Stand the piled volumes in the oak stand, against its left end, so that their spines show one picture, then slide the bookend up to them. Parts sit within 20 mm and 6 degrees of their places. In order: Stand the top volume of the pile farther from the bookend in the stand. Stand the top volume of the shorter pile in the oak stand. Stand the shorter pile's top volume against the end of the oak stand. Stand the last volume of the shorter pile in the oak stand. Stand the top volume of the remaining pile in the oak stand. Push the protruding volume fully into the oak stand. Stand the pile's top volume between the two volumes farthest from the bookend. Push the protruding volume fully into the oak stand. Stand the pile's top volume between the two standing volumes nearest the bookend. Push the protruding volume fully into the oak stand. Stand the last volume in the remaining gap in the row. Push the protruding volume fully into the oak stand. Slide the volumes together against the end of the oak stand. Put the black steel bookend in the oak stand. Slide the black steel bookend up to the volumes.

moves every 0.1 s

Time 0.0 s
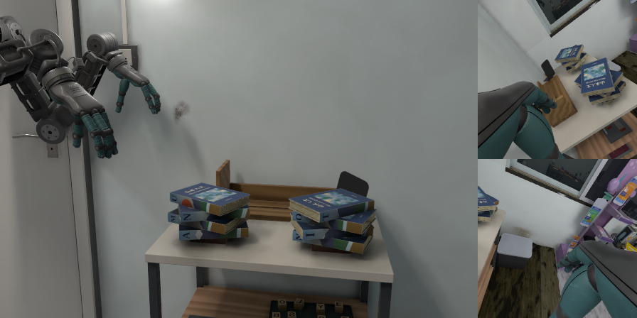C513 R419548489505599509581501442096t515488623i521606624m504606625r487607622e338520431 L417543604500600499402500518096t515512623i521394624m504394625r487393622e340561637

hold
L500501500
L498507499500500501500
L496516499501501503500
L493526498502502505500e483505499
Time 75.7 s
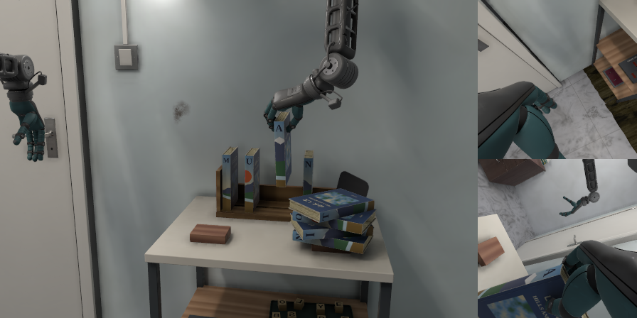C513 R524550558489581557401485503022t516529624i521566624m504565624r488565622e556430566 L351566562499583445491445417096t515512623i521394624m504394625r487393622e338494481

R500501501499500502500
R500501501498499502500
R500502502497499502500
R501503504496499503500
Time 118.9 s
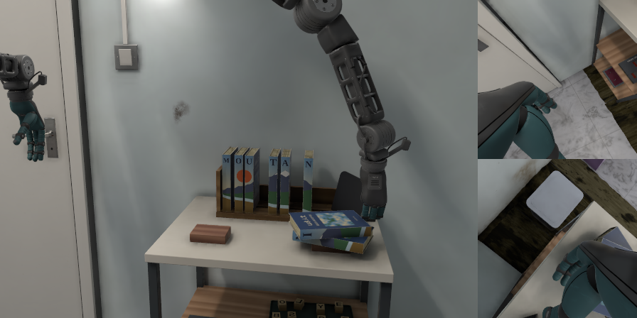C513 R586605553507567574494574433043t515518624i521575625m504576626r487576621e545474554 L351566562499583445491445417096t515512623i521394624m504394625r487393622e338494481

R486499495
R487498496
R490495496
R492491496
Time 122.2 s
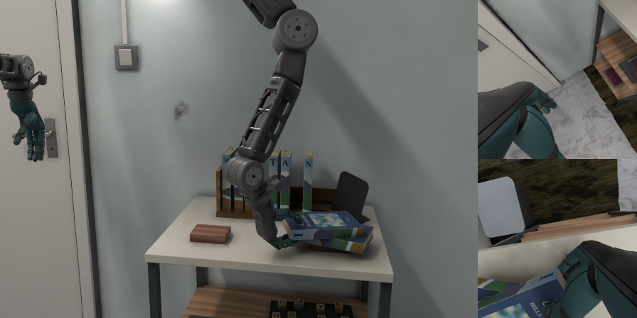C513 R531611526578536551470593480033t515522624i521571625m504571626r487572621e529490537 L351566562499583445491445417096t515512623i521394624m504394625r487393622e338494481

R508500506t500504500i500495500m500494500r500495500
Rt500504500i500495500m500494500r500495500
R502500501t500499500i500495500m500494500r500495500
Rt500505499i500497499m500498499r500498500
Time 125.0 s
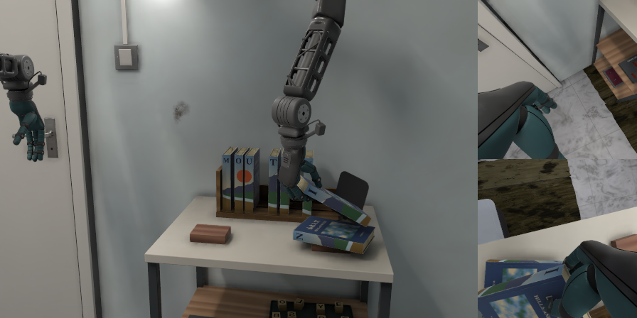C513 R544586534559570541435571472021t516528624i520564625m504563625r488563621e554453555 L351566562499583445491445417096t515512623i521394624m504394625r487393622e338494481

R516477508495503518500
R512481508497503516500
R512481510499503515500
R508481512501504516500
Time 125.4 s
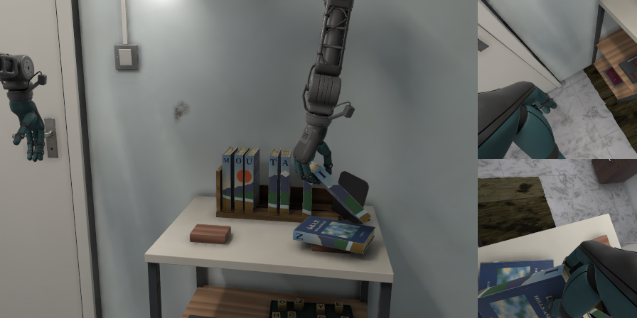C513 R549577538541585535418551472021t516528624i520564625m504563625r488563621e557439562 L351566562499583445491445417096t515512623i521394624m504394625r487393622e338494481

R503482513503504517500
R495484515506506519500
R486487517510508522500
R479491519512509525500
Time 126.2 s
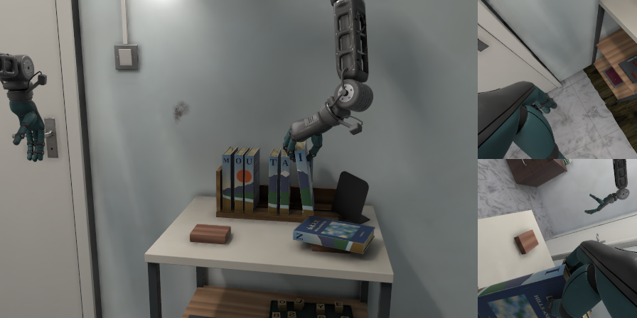C513 R536569553494583555400494499022t516528624i520564625m504564625r488564621e556445559 L351566562499583445491445417096t515512623i521394624m504394625r487393622e338494481

R489503509507505510500
R494502505504503506500t498533486i501482494m500491497r500496499
hold
hold
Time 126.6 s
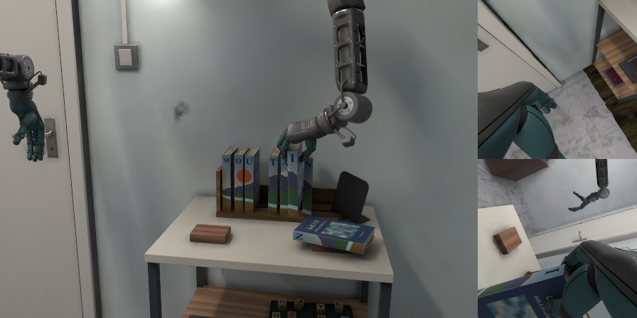C513 R532570556489579561401483503022t515527624i522564625m504564625r488564622e555450556 L351566562499583445491445417096t515512623i521394624m504394625r487393622e338494481

hold
Ri499484494r500494498
hold
R500500500501499501500
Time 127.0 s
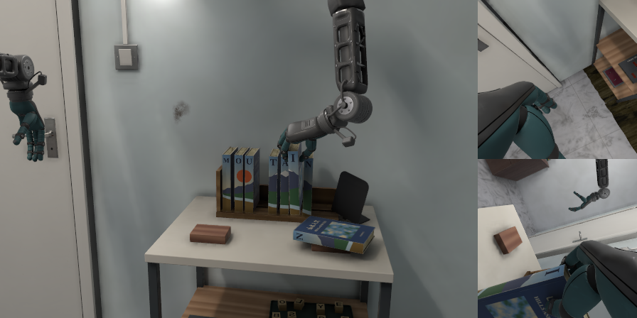C513 R532570556489579561401483503022t515527624i522564625m503564625r487565622e555450556 L351566562499583445491445417096t515512623i521394624m504394625r487393622e338494481

hold
R500500500500499502500
R500499500500499502500
R501500500501499502500
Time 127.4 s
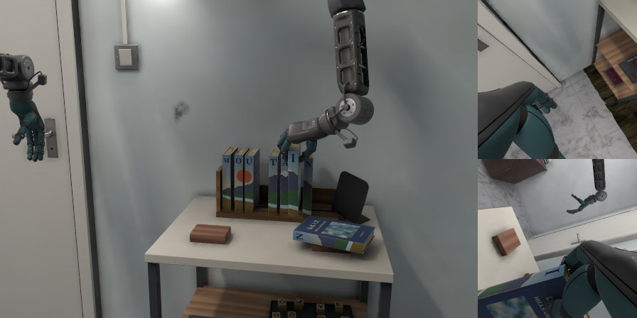C513 R532570556486578561402481501022t515527624i522564625m503564625r487565622e555451556 L351566562499583445491445417096t515512623i521394624m504394625r487393622e338494481

hold
R500500499500500501500
hold
R500499500
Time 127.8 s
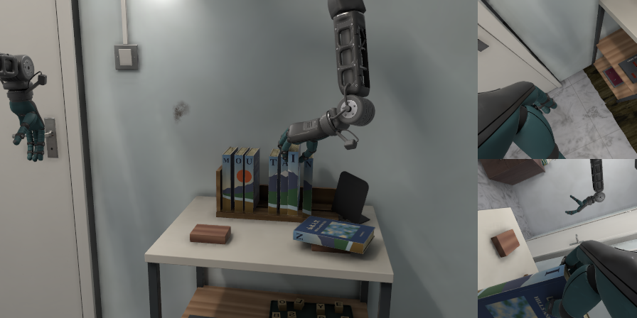C513 R532570556484578561402479501022t515527624i522564625m503564625r487565622e555452555 L351566562499583445491445417096t515512623i521394624m504394625r487393622e338494481

hold
hold
R501500500
R501501501499500500500
R500502502497500501500
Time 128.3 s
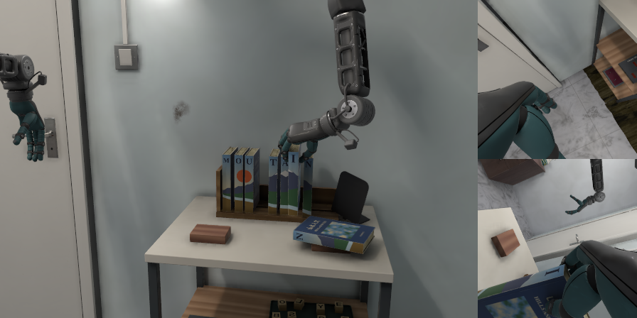C513 R532571556484578560402479501022t515527624i522564625m503564625r487565622e555452555 L351566562499583445491445417096t515512623i521394624m504394625r487393622e338494481

R500502503495500501500
R502503506495500501500
R503505510496500501500
R503508517
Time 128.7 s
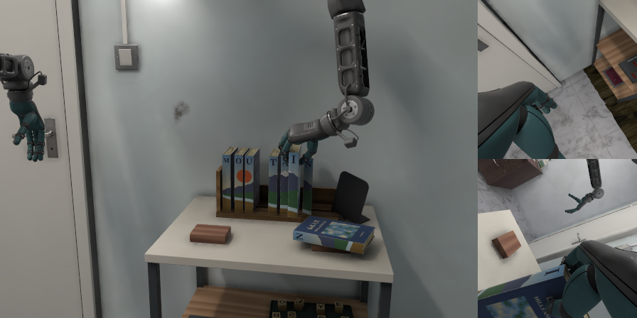C513 R533573558483582554403478503022t515527624i522564625m503564625r487565622e555452556 L351566562499583445491445417096t515512623i521394624m504394625r487393622e338494481

R504510523499500500500
R505511527
R506511528t500533486i498485495r501493497
R505511527
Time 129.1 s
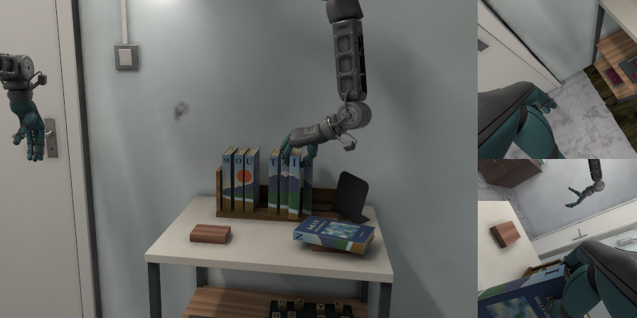C513 R535578569482583553403478502022t515527624i522564625m503564625r487564622e554455557 L351566562499583445491445417096t515512623i521394624m504394625r487393622e338494481

R505511524
R504511517
R502511511
R501508505
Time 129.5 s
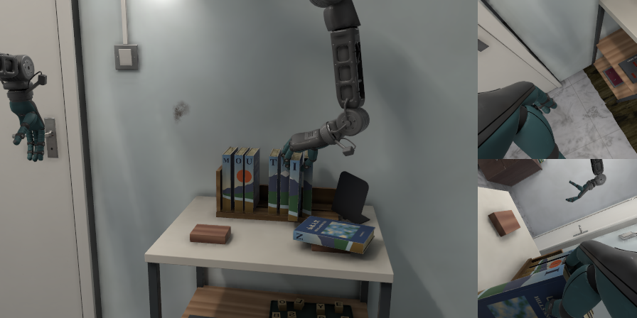C513 R536583577482583553403478502022t515527624i520564625m503564625r488564621e552460558 L351566562499583445491445417096t515512623i521394624m504394625r487393622e338494481

R501506502t499525491i500487496m501493497r500496499
Rt499509498i500496499m500498499r500499500
Rt500499500i500501500m500501500r500501500
R500500499t500497500i500503500m500503500r500503500
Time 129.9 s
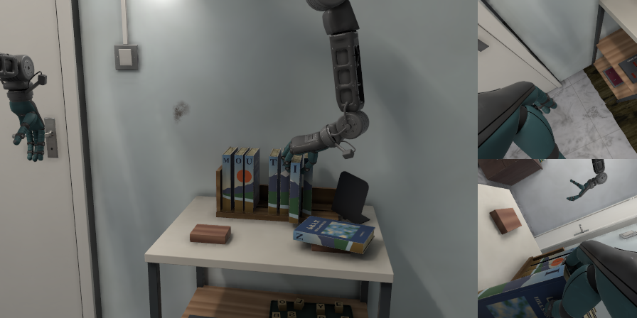C513 R536584578482583554403478502024t515525624i520565625m503564625r487565622e551461557 L351566562499583445491445417096t515512623i521394624m504394625r487393622e338494481

Rt500496499i500505500m500505500r500505500
Rt500492500i500511501m500510500r500509500
Rt500494500m500508500
Rt500497500i500504500
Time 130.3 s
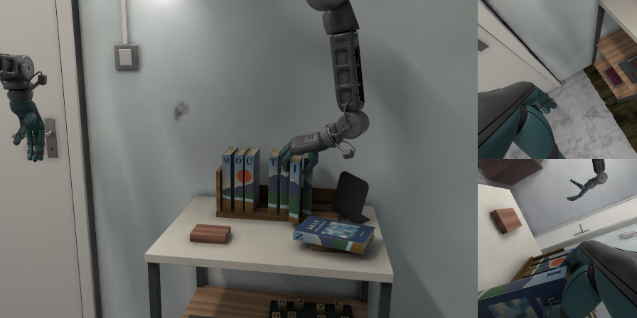C513 R536584577482583554403478502038t515520624i520573625m503572625r487572622e551461557 L351566562499583445491445417096t515512623i521394624m504394625r487393622e338494481

R499500499t500501500m501501500
R499501494
R498501487i501499500
R495502476
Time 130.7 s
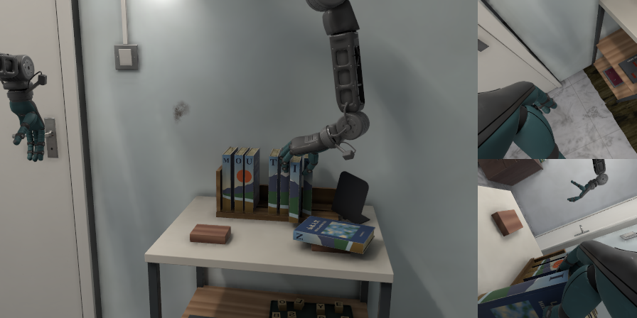C513 R536584575482583554403478502040t515519624i521574625m504575625r487575622e551462557 L351566562499583445491445417096t515512623i521394624m504394625r487393622e338494481

R494504468
R494506466499502498500
R496507471498503495500
R497510479497505491500
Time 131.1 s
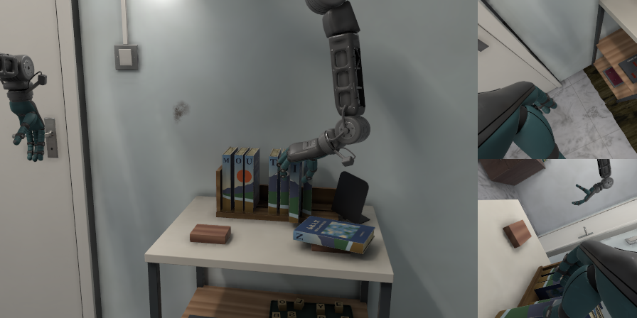C513 R534587562487584553402481505040t515519624i521574625m504575625r487575622e551463553 L351566562499583445491445417096t515512623i521394624m504394625r487393622e338494481

R499512486496507487500
R501514491495509485500
R502514494495509484500
R501514494494509484500
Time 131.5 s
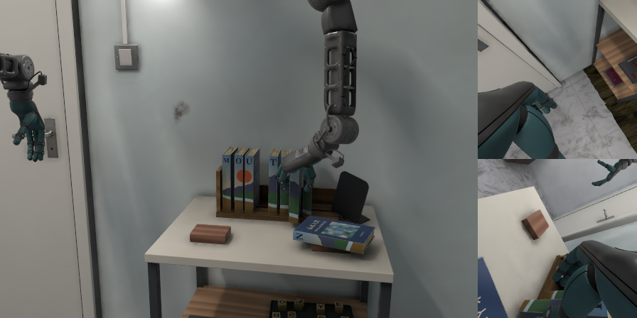C513 R535593557511587548402503518040t515519624i521574625m504574625r487575622e552461551 L351566562499583445491445417096t515512623i521394624m504394625r487393622e338494481

R501514493494509484500
R501515493495509484500
R501516493495509484500
R501516495495509485500
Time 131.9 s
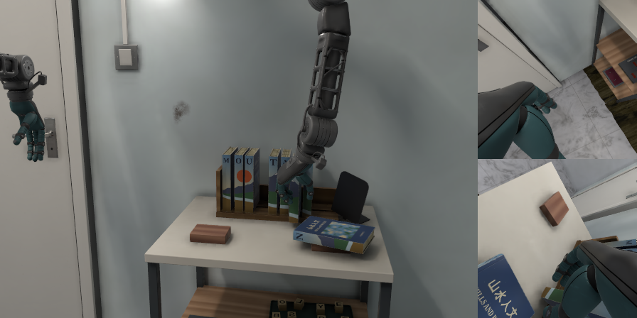C513 R536599553537585537408527530040t515519624i521574625m504574625r487575622e551463548 L351566562499583445491445417096t515512623i521394624m504394625r487393622e338494481

R502517498495508486500
R502519503496507489500e492515496
R503521510497505492500
R505520518498502495500
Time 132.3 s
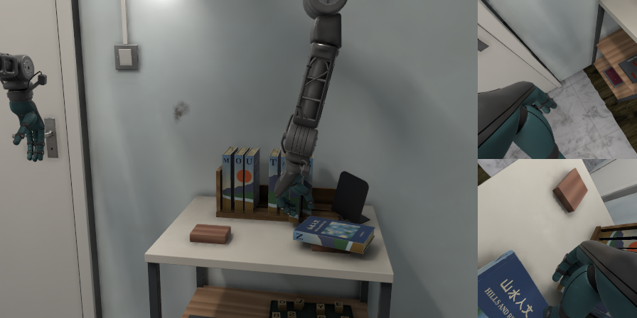C513 R538606554553580528417543536040t515519624i521574625m504574625r487575622e548469546 L351566562499583445491445417096t515512623i521394624m504394625r487393622e338494481

R505518521
R505512523
R504507523
R505502525
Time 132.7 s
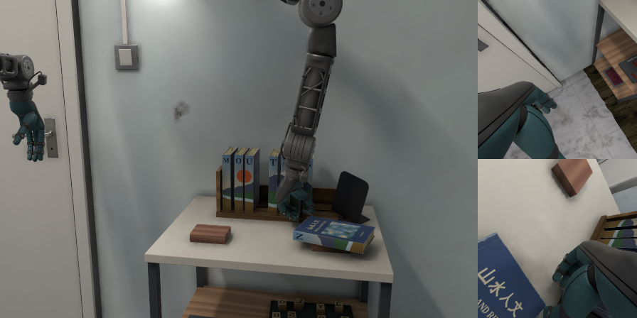C513 R540613564556578527419546536040t515519624i521574625m504574625r488574622e545473547 L351566562499583445491445417096t515512623i521394624m504394625r487393622e338494482

R505500526
R505499524
R504500519
R502501512
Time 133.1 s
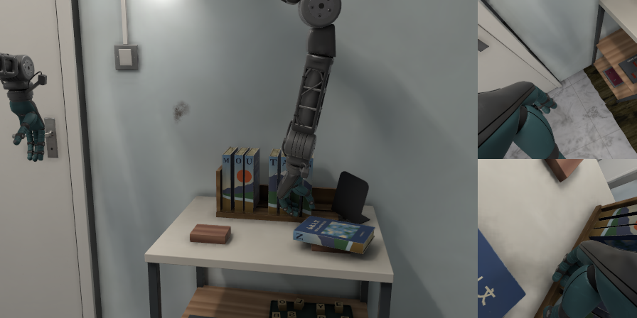C513 R542613574556578527419546536040t515519624i521574625m504574625r488574622e546473550 L351566562499583445491445417096t515512623i521394624m504394625r487393622e338494481

R501501507
hold
R500500501
hold
hold
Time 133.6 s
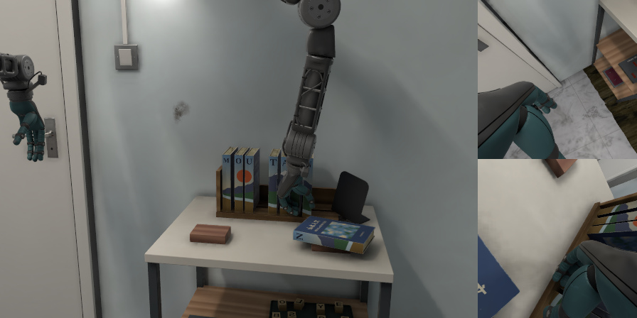C513 R542613575556579527419546536040t515519624i521574625m504574625r488574622e545473551 L351566562499583445491445417096t515512623i521394624m504394625r487393622e338494482

R500496498r500501500
R499491495
R498485489500500499500
R495482484499500498500t500498500i500502500m500501500r500502500
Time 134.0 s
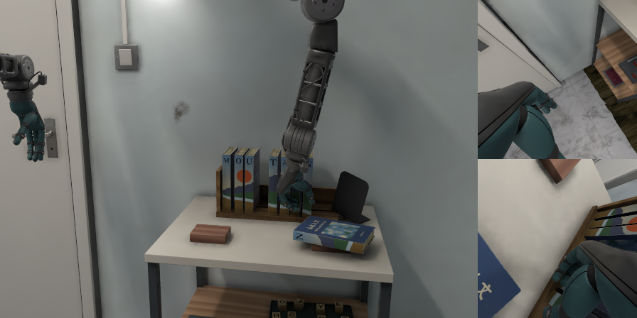C513 R542610573556578527419546536040t515519624i521574625m504574625r488575622e547470551 L351566562499583445491445417096t515512623i521394624m504394625r487393622e338494482

R490483478496500495500
R486487473492499491500r500501500
R481495467488499487500m500501500
R478503464485498483500
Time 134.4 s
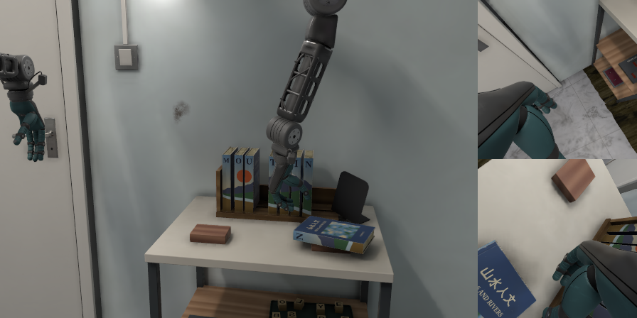C513 R536604560568571517427563528043t515518624i521576625m504576625r487576622e549467552 L351566562499583445491445417096t515512623i521394624m504394625r487393622e338494482

R474509462483498481500
R474510461482498480500
R477509464483498482500
R480508470485499485500e477531498
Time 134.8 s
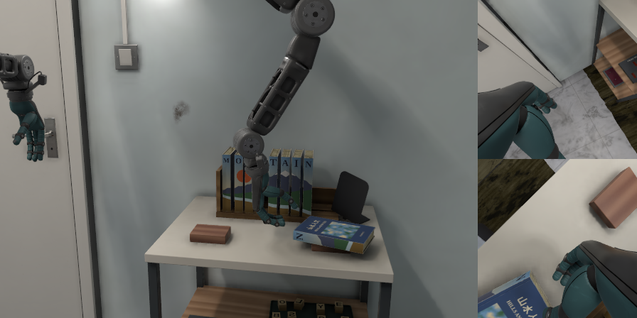C513 R526607543585553504447584507043t515518624i521576625m504576625r487576622e541479550 L351566562499583445491445417096t515512623i521394624m504394625r487393622e338494482

R486507479489499489500
R491504487494499492500
R497502493497500496500
R499501498
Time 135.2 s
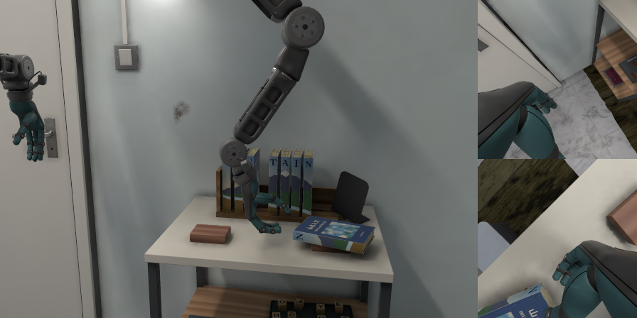C513 R523609538589545501455589499043t515518624i521576625m504576625r487576622e535487549 L351566562499583445491445417096t515512623i521394624m504394625r487393622e338494481

R500500501
hold
hold
hold
R500499500e500500506
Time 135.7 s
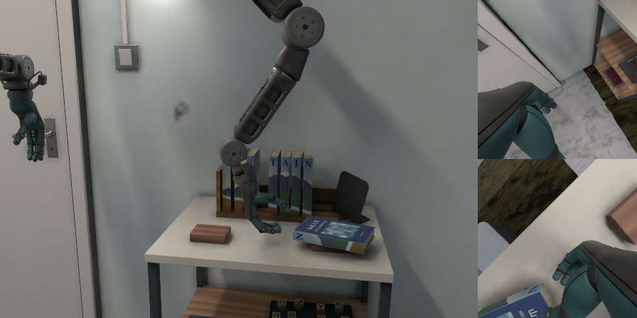C513 R523608538589545501455589500043t515518624i521576625m504576625r487576622e535487549 L351566562499583445491445417096t515512623i521394624m504394625r487393622e338494481

Re501500508
hold
hold
hold
hold
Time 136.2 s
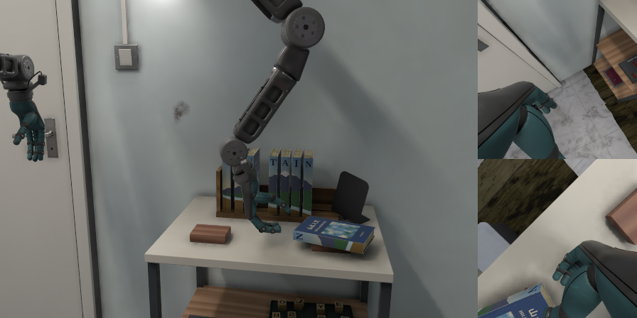C513 R523608538589545501455589500043t515518624i521576625m504576625r487576622e535487551 L351566562499583445491445417096t515512623i521394624m504394625r487393622e338494481

R504508501
R509516502500501499500
R516521503500502498500
R521521503500502498500
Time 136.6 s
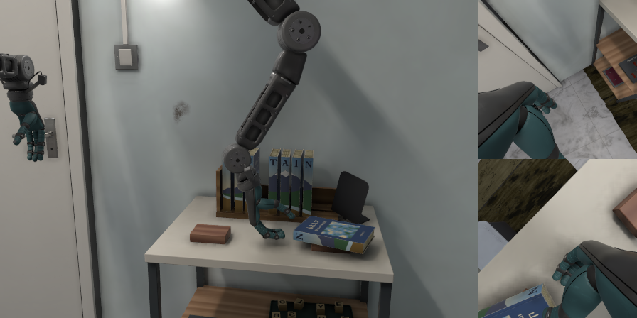C513 R526614539590544500456590500043t515518624i521576625m504576625r487576622e533490551 L351566562499583445491445417096t515512623i521394624m504394625r487393622e338494481

R524513501
R525505500
R527501500
R526500500500500499500t500505500i500495500m500497501r500495500
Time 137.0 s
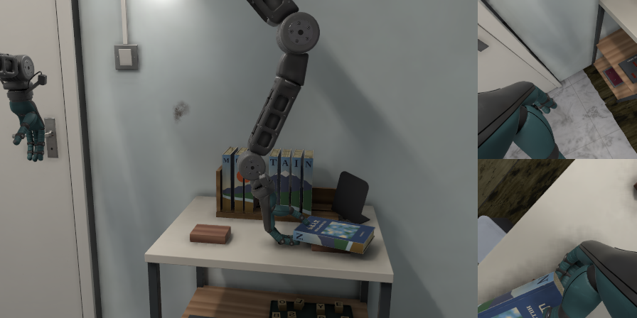C513 R537617539590543499457590500041t515518624i521576625m504572625r487576622e533489551 L351566562499583445491445417096t515512623i521394624m504394625r487393622e338494481

R520500500m500497501
R513500499t500505500m500496500r500495500
R507500499t500504500i499500500m500494500r500495500
Rt500504500i500501500m500495500r500495500
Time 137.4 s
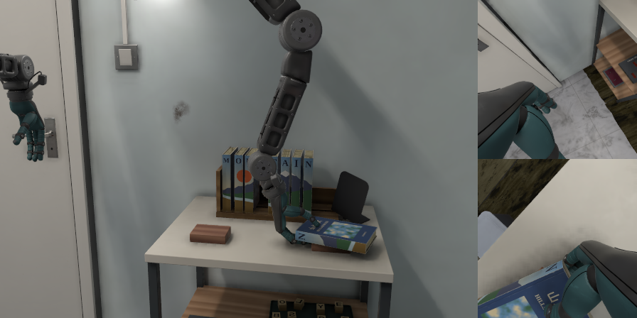C513 R543618539590543499457590501032t515523624i521571625m504568625r488570622e534488551 L351566562499583445491445417096t515512623i521394624m504394625r487393622e338494481

Rt500504500i500501500m499500500r500495500
Rt500504500m500501499r500500499
Rt501511497i500493499m500495498r500498499
Rt502524492i499486497m500491497r500496499
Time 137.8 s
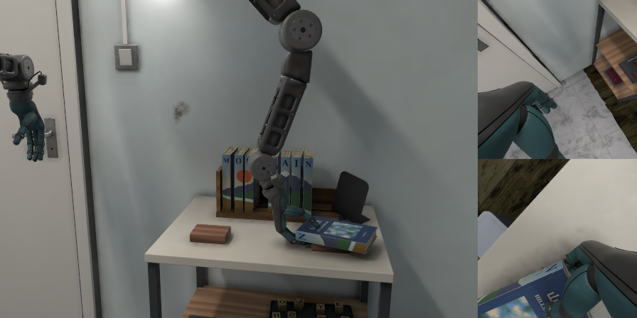C513 R543618539591542499458591500029t515526624i521572625m504568625r487569621e534488551 L351566562499583445491445417096t515512623i521394624m504394625r487393622e338494481

R501497500500500498500t504533487i499480494m500487496r501495499
R501494500500500496500i499482495r501494499
R502493500500500495500m501487496r501494498
R502491500500500496500m501486496
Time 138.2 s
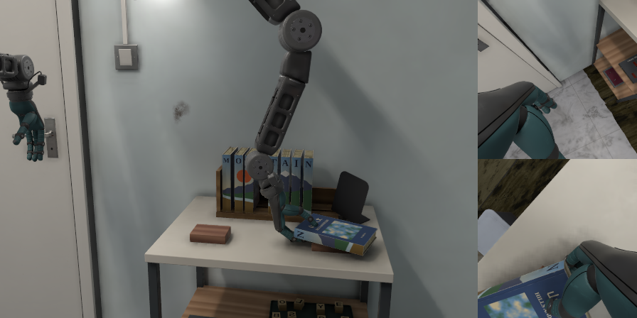C513 R542616539592539499461592500023t517529624i520568624m504567625r488567621e534488551 L351566562499583445491445417096t515512623i521394624m504394625r487393622e338494481

R504490500t501531487i500483495r500495499
R505489500501500500500t500532486i500483495m501487496r500497500
R503490500
R503490500500500501500t499533486r500498500
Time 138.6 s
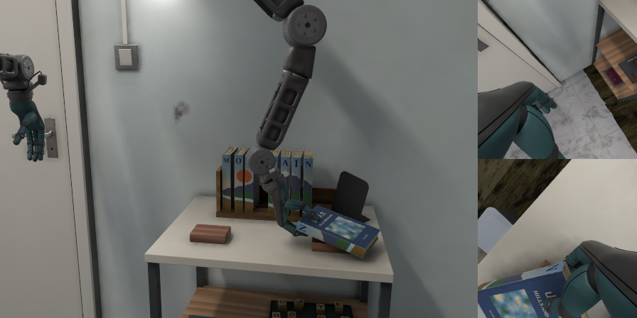C513 R544611539592538499462592501021t518529624i520567624m504564625r488564621e537485551 L351566562499583445491445417096t515512623i521394624m504394625r487393622e338494481

R503492500
R503494500
R501497500t497533485r500497499
hold
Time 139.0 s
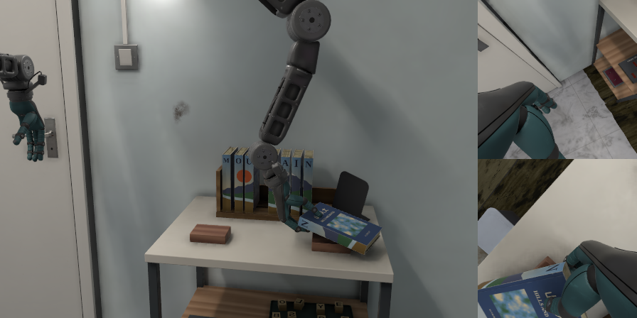C513 R545609539592539499461592501021t518529624i520567624m504564625r488564621e539482551 L351566562499583445491445417096t515512623i521394624m504394625r487393622e338494481

hold
R503495500500500503500
R506489499501500507500
R514481499502499512500
